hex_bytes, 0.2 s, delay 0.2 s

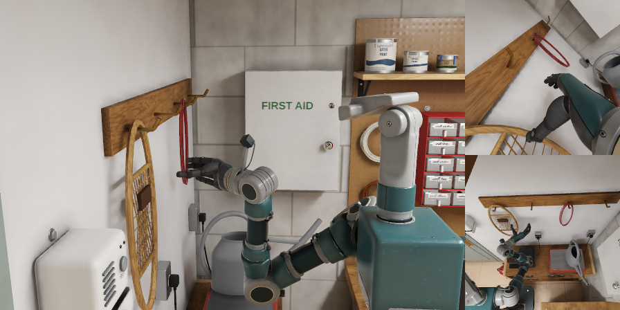R -126 302 1207, -100 1 9, 9 1 100, 96, tips 15 -20 119, 21 112 121, 4 113 121, -13 114 117, -28 111 98. Camera 997, 0 22 98, 100 1 0

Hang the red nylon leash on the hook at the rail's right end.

880A4D8127FB8388070007FF8108097FF8157FA800800800800800800800800800
